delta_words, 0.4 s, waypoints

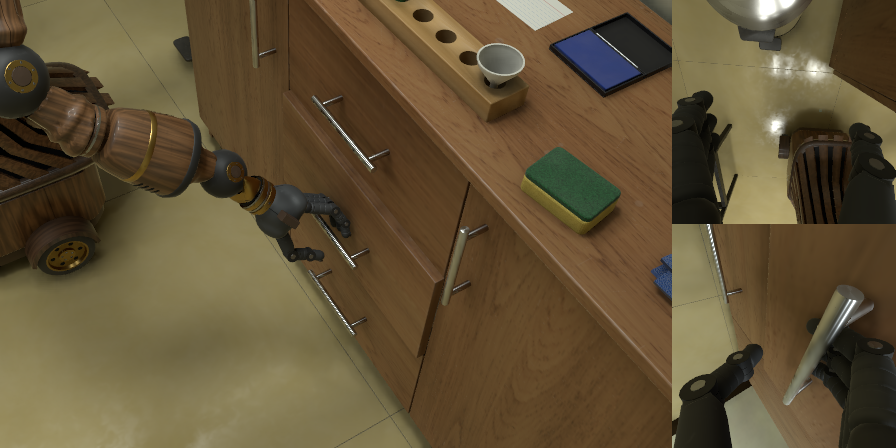R 29 1126 826, 72 70 -1, 57 -57 59, 45, tips 0 -30 145, 23 30 147, 0 32 147, -23 30 147. L -372 955 1640, 0 100 0, 52 0 -85, 126, tips 0 76 145, 23 -74 147, 0 -74 147, -23 -74 147. Camera 1186, 3 79 61, 100 -4 0

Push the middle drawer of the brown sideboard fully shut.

R right 22 up 2 away 14 tipaway 0 close 2t500500500i500508500m500497500r500500500 L right 0
